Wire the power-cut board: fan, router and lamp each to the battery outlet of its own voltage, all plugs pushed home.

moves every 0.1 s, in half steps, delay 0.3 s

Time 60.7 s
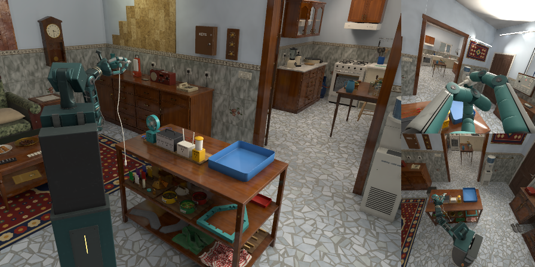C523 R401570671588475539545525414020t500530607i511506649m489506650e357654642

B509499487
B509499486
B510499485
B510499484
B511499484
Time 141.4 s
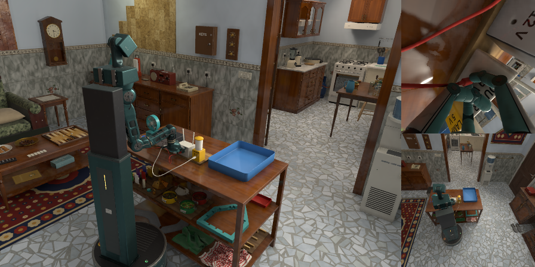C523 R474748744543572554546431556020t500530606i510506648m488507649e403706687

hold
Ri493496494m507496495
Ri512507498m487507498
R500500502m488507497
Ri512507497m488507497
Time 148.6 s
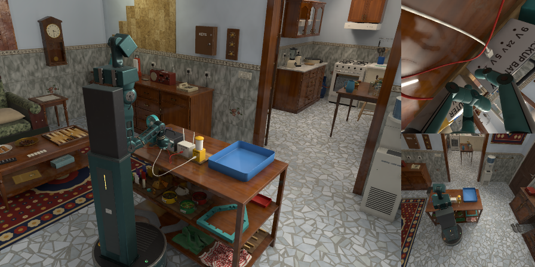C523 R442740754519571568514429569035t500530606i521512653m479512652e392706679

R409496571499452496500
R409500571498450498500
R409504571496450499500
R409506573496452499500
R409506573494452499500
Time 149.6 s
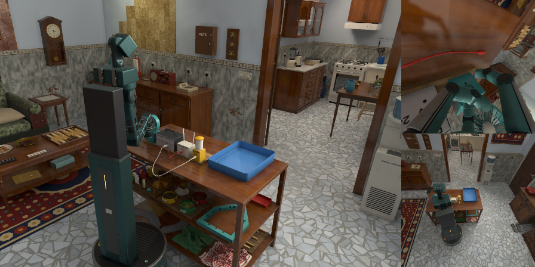C523 R392742791464577553451436560035t500530606i521512653m479512652e397703705

R466526529494482499500
R484528512
R494520503
R500508500500500500500
hold
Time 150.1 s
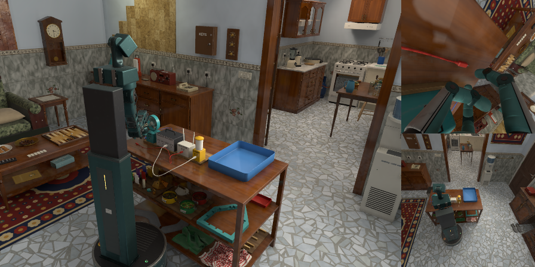C523 R381748800456581539440441554035t500530606i521512653m479512652e395697721

hold
R499514496500506500500
R497526492500512500500
R497532492500510500500
R497530496500506500500
R500526498
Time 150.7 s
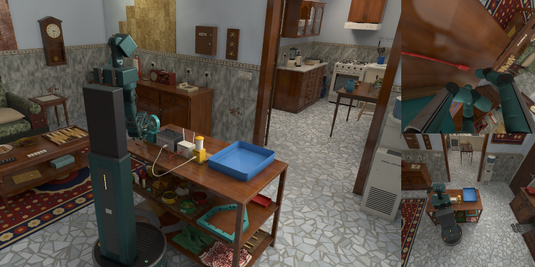C523 R381750799457581540441441555035t500530606i521512653m479512652e394697720

R500522498
R500516500
R500512500
hold
hold
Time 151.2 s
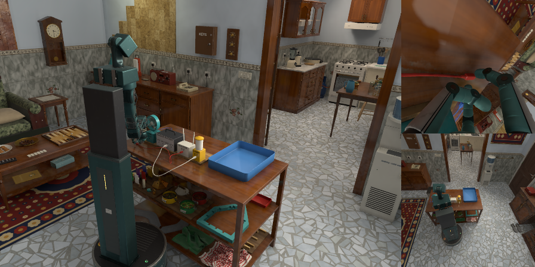C523 R381757798459581542443441558035t500530606i521512653m479512652e394698719

hold
Ri482490496m517490497
Ri476486487m523487488
Ri476486486m524486487
Ri476486482m524486482
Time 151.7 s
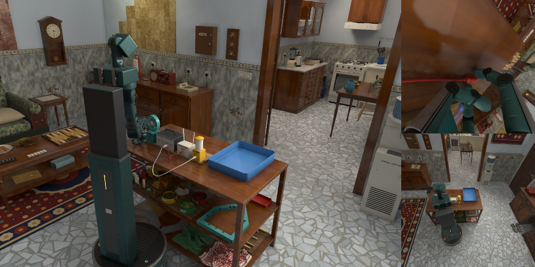C523 R381758798459581542443441558032t500530606i518511652m481511652e394698719

Ri476486481m524486481
hold
Rm524486482
hold
hold
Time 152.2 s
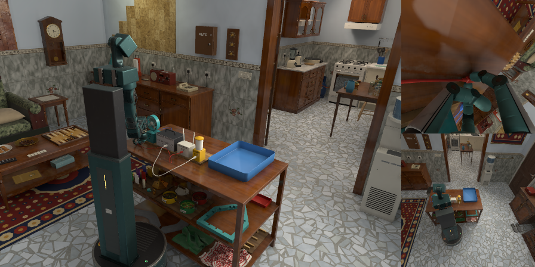C523 R381758798459581542443441558021t500530606i511506650m488507650e394698719

R504476497
R507450495502504500500
R520432483510526501500
R530432470517548504500
R541440458519564505500
R546454455517570506500
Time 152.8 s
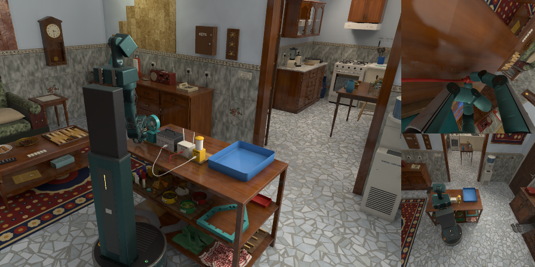C523 R382752798460580544445441559021t500530606i511506650m488507650e394699715

R548472455513572506500
R547488459507574509500
R547502461504574512500
R547510463499574510500
R547522463493572509500
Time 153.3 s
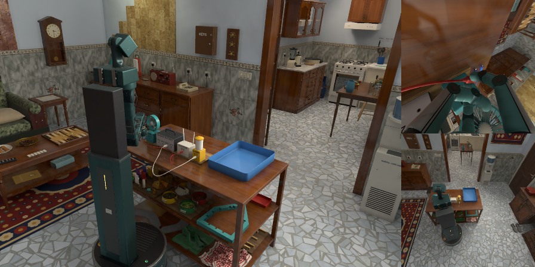C523 R394739788492571570487430570021t500530606i511506650m488507650e394705696

R548532467489570508500
R543536478487560506500
R537534491486548504500
R533528506488528504500
R528520516488512502500
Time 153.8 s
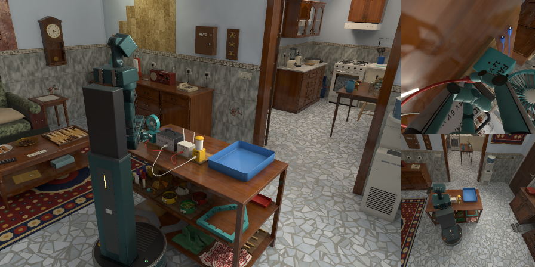C523 R407744778530575559538434565021t500530606i511506650m488507650e394706692

R516510514
hold
R500500498
hold
hold
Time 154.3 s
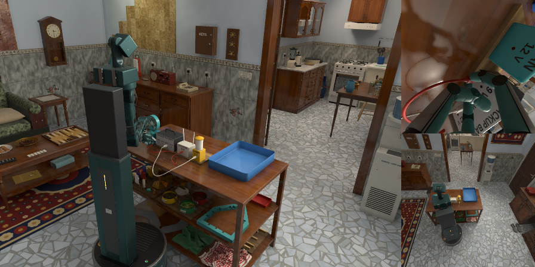C523 R414750779538580546550440563021t500530606i511506650m488507650e396705699

hold
R502500502
R506496501
R508494501502500500500
R508494499
